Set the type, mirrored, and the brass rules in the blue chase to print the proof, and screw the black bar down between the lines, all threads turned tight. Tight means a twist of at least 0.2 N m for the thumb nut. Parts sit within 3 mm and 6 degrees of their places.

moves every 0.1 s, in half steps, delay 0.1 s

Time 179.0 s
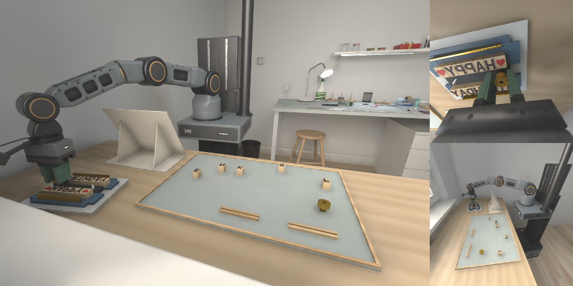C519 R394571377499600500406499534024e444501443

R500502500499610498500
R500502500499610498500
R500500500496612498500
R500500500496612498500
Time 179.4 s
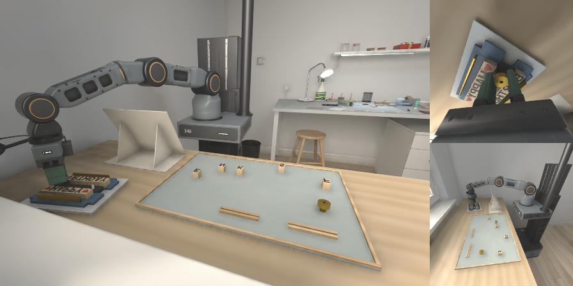C519 R394571377499600500464500593024e444501443

R502500499499610498500
R502500499499610498500
R502500499497610500500
R500500500497610500500
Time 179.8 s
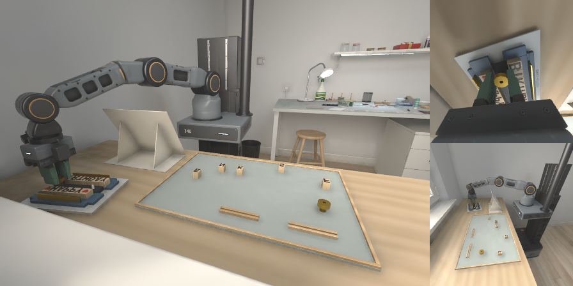C519 R394571377500600500536500593024e444502443

R500500500497612500500
R500500500497612500500
R500500500497610500500
R502500499499610498500
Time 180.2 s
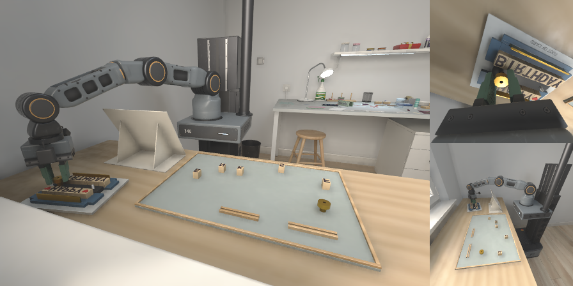C519 R394572377500600500597500525024e444501443

R502500499499602498500
R502500499499562498500
R500500500500522500500
hold
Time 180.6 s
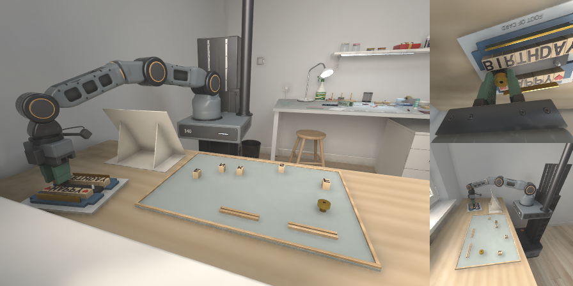C519 R394572377500600500597500476024e444501443

hold
R500502500499500498510
R502502499499500498508
hold
hold
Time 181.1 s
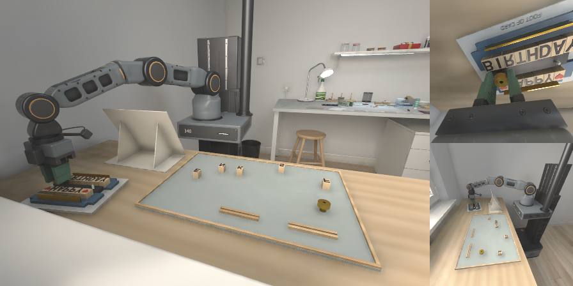C519 R394572377500600500597500475024e444502443

R500500500
hold
R500498500500492500500
R500500500501452502500
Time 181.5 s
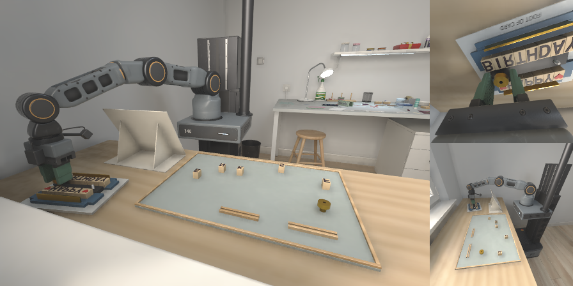C519 R394572377500600500597500476032e444501443

R500500500501410502500
R500500500500394500500
R500500500500390500500
R500500500501390502500
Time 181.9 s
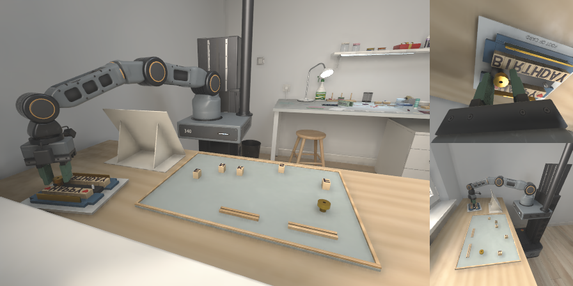C519 R394572377500600500586500550032e444501443

R500500500501390502500
R500500500500392500500
R500500500500390500500
R500500500501390502500
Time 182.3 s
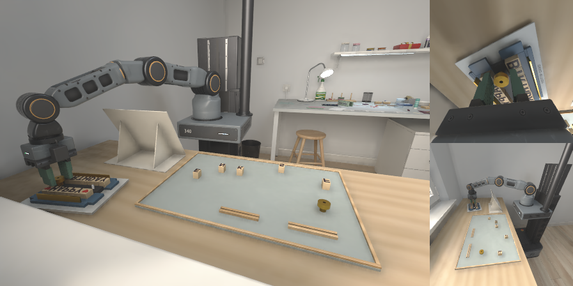C519 R394572377500600499519501598032e444501443

R500500500501390502500
R500500500501388502500
R500500500501390502500
R500500500501390502500
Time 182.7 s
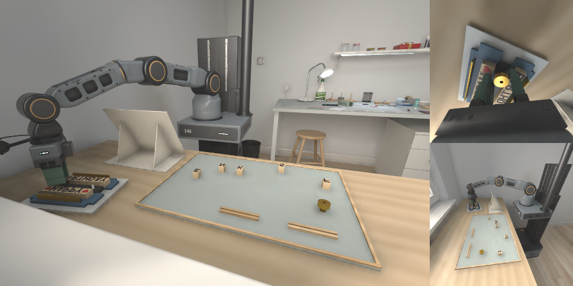C519 R394572377499600499440500580032e444501443

R500500500502390499500
R500500500502390499500
R500500500501388502500
R500498500500390503500
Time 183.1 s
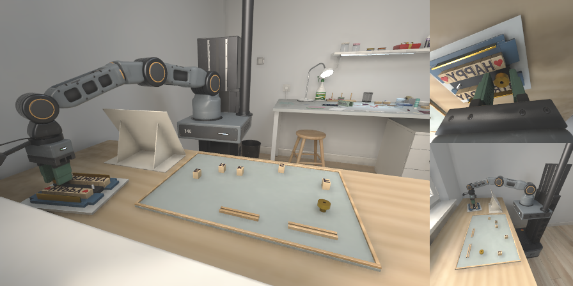C519 R394572377500600500400500507032e444501443

R500500500501390502500
R500500500501390502500
R500500500501392502500
R500500500501390502500
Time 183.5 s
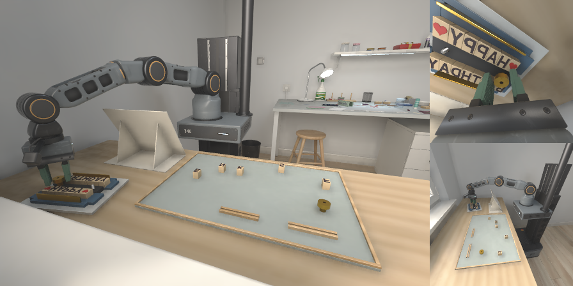C519 R394572377500600499428499431032e444501443

R500502500503388500500
R500500500502390499500
R500498500500390500500
R500500500500390503500
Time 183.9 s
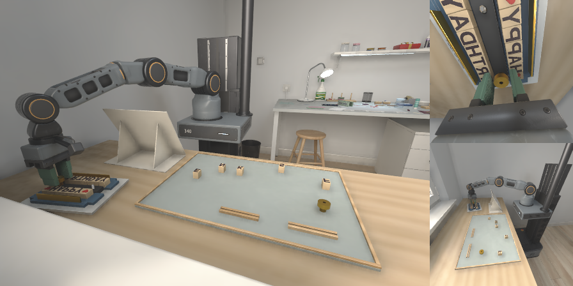C519 R394572377500600500504500400032e444502443

R500500500501396502468
R500500500500438500500
R500500500500478500500
hold
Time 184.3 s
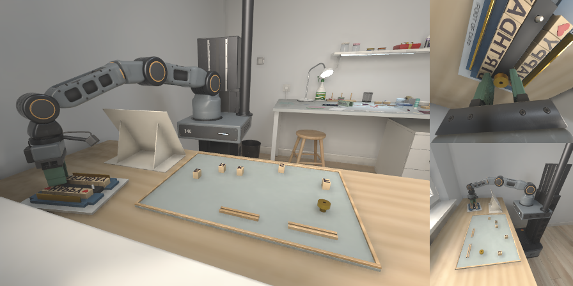C519 R394572377500600499552500414032e444501443

R500500500
hold
R500500500500508500500
R500500500499548498500
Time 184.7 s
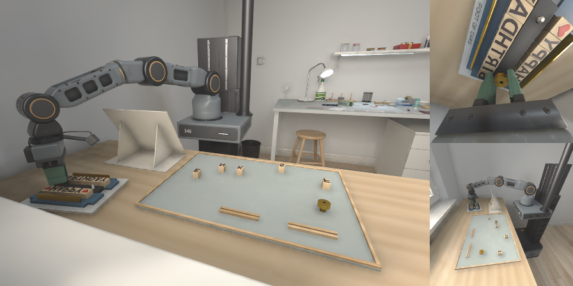C519 R394572377500600500550500413024e444501443

R500500500499590498500
R500500500499606498500
R500500500499610498500
R500500500499610498500
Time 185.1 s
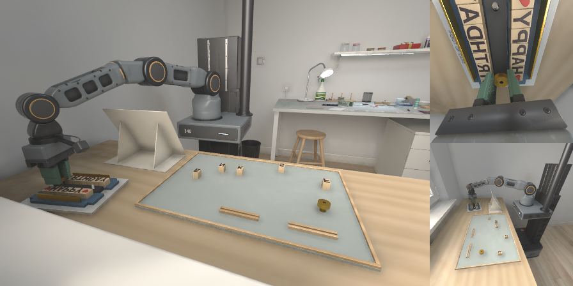C519 R394572377500600500477500403024e444502443

R500500500497610500500
R500500500497610500500
R500500500499610498500
R500500500499610498500
